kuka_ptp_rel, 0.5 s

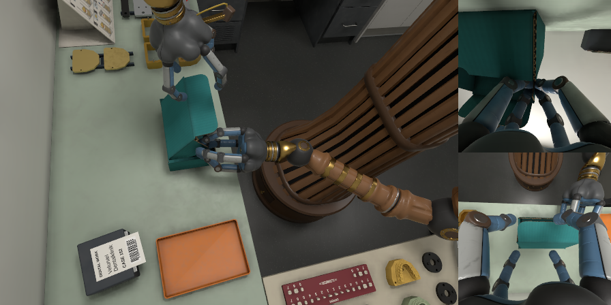R joints 25 88 -95 85 103 -91 13, 670 -40 1085, -27 4 -96, 66 74 -15, 108, tips 0 -63 179, 64 0 179, 0 64 179, -64 0 179. L joints 99 27 -138 109 -78 -31 52, 678 110 960, 98 -17 3, 14 68 -72, 2, tips 0 11 177, 12 0 177, 1 -11 178, -11 0 177. Torso joints 442. Base. Camera 744 397 1624, -19 -37 -91, -97 20 12

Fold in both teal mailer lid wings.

R: PTP_REL {A1 -17.31, A2 -3.64, A3 0.17, A4 -30.33, A5 7.05, A6 -11.92, A7 -9.26}
R: GRIP(107.6)
L: PTP_REL {A1 0.03, A2 0.06, A3 -0.04, A4 0.24, A5 0.29, A6 -0.07, A7 -0.34}
L: GRIP(0.0)
L: SET_middle({middle_x -1.1, middle_y -0.1, middle_z -1.0})
SET_torso({t1 -1.2})
